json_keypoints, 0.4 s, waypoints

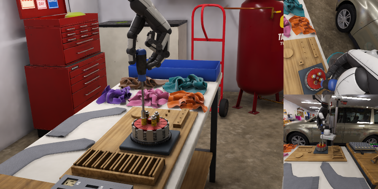R 637 166 302, 18 29 -94, -53 -78 -34, 36, tips 21 38 177, 34 95 178, 9 95 178, -14 59 86, -31 57 78. Base. Camera 11 933 506, 61 -74 -30, -78 -63 -4
{"arm": {"points": [615.1, 132.2, 414.8, 652.0, 188.0, 311.4, 622.5, 144.9, 292.5], "thumb": [20.7, 38.1, 176.8], "index": [33.6, 94.7, 177.9], "middle": [8.5, 95.1, 178.2], "ring": [-14.5, 59.3, 85.6], "little": [-31.0, 57.1, 78.1]}, "base": [0.0, 0.0, 0.000]}

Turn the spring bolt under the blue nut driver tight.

{"arm": {"points": [649.4, 127.8, 415.1, 630.8, 191.1, 311.1, 645.3, 140.8, 292.7], "thumb": [20.7, 38.7, 176.9], "index": [33.6, 94.0, 177.9], "middle": [8.6, 94.9, 178.3], "ring": [-14.4, 57.1, 91.8], "little": [-30.0, 54.6, 83.3]}, "base": [0.0, -0.1, 0.000]}
